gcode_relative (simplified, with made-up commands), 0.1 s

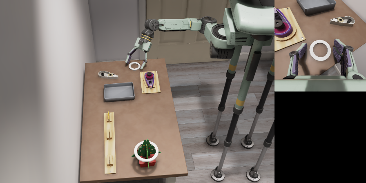R 681 -79 822, 37 65 -66, 92 -38 14, 81. Base. Camera 565 1381 2108, 5 -69 -72, -100 -6 -2

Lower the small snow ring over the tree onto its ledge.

G91 G1 X0.0 Y0.0 Z0.0 A0.0 B0.0 C0.0 S63.5
